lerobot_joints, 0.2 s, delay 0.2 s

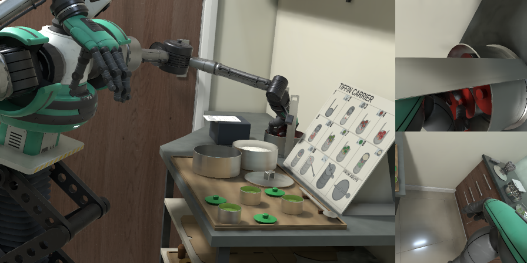R joints 121 100 -58 137 -81 102 -133, 324 -338 310, -1 1 -100, 98 -18 -1, 96, tips 15 -12 123, 21 106 124, 4 106 125, -13 107 122, -28 104 102. L joints 95 68 -94 71 45 -81 41, 517 621 45, -46 36 -81, -72 -69 10, 2, tips 16 -34 105, 19 -57 106, 6 -45 64, -10 -42 57, -22 -41 52. Torso joints 185. Base. Camera 839 -1458 535, -26 94 -23, 95 29 8
{"right_j1.pos": 120.6, "right_j2.pos": 99.6, "right_j3.pos": -57.6, "right_j4.pos": 136.9, "right_j5.pos": -81.2, "right_j6.pos": 102.5, "right_j7.pos": -133.3, "right_grip.pos": 100, "right_thumb_x.pos": 15.0, "right_thumb_y.pos": -12.1, "right_thumb_z.pos": 123.1, "right_index_x.pos": 21.1, "right_index_y.pos": 105.7, "right_index_z.pos": 124.2, "right_middle_x.pos": 4.0, "right_middle_y.pos": 106.3, "right_middle_z.pos": 125.3, "right_ring_x.pos": -12.5, "right_ring_y.pos": 106.7, "right_ring_z.pos": 121.6, "right_little_x.pos": -28.1, "right_little_y.pos": 104.4, "right_little_z.pos": 102.2, "left_j1.pos": 94.5, "left_j2.pos": 67.8, "left_j3.pos": -93.8, "left_j4.pos": 71.2, "left_j5.pos": 45.4, "left_j6.pos": -81.5, "left_j7.pos": 41.2, "left_grip.pos": 2, "left_thumb_x.pos": 16.0, "left_thumb_y.pos": -34.4, "left_thumb_z.pos": 104.9, "left_index_x.pos": 18.6, "left_index_y.pos": -57.4, "left_index_z.pos": 106.2, "left_middle_x.pos": 6.5, "left_middle_y.pos": -44.7, "left_middle_z.pos": 64.3, "left_ring_x.pos": -10.0, "left_ring_y.pos": -42.4, "left_ring_z.pos": 57.1, "left_little_x.pos": -21.5, "left_little_y.pos": -41.1, "left_little_z.pos": 52.0, "t1.pos": 184.7, "forward.pos": 0.0, "left.pos": 0.0, "turn_left.pos": 0.0}

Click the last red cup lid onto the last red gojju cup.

{"right_j1.pos": 120.8, "right_j2.pos": 99.7, "right_j3.pos": -57.4, "right_j4.pos": 136.8, "right_j5.pos": -80.9, "right_j6.pos": 102.7, "right_j7.pos": -133.4, "right_grip.pos": 100, "right_thumb_x.pos": 14.9, "right_thumb_y.pos": -12.0, "right_thumb_z.pos": 123.1, "right_index_x.pos": 21.1, "right_index_y.pos": 105.6, "right_index_z.pos": 124.3, "right_middle_x.pos": 3.9, "right_middle_y.pos": 106.3, "right_middle_z.pos": 125.3, "right_ring_x.pos": -12.6, "right_ring_y.pos": 106.7, "right_ring_z.pos": 121.6, "right_little_x.pos": -28.2, "right_little_y.pos": 104.3, "right_little_z.pos": 102.2, "left_j1.pos": 95.6, "left_j2.pos": 68.2, "left_j3.pos": -93.0, "left_j4.pos": 72.1, "left_j5.pos": 45.4, "left_j6.pos": -83.8, "left_j7.pos": 39.6, "left_grip.pos": 0, "left_thumb_x.pos": 18.0, "left_thumb_y.pos": -39.9, "left_thumb_z.pos": 103.4, "left_index_x.pos": 19.7, "left_index_y.pos": -51.2, "left_index_z.pos": 104.6, "left_middle_x.pos": 6.5, "left_middle_y.pos": -44.7, "left_middle_z.pos": 63.2, "left_ring_x.pos": -10.1, "left_ring_y.pos": -42.4, "left_ring_z.pos": 56.8, "left_little_x.pos": -21.4, "left_little_y.pos": -41.8, "left_little_z.pos": 51.3, "t1.pos": 183.8, "forward.pos": 0.0, "left.pos": 0.1, "turn_left.pos": 0.0}
